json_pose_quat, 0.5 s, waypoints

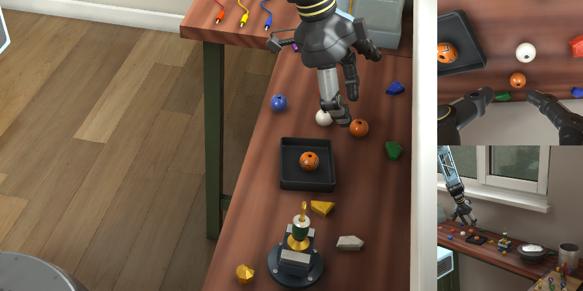R 748 303 79, 39 -3 -92, 15 99 3, 46, tips 0 -36 176, 30 124 157, 0 34 178, -30 124 158. Camera 695 -502 688, -16 72 -68, 98 22 0
{"arm": {"position": [0.748, 0.303, 0.079], "rotation": [0.202, 0.077, 0.976, -0.001], "gripper": 0.046, "thumb": [0.000, -0.036, 0.176], "index": [0.030, 0.124, 0.157], "middle": [0.000, 0.034, 0.178], "ring": [-0.030, 0.124, 0.158]}}

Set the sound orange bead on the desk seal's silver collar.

{"arm": {"position": [0.757, 0.315, 0.066], "rotation": [0.207, 0.118, 0.971, -0.013], "index": [0.030, 0.123, 0.158], "ring": [-0.030, 0.125, 0.157]}}
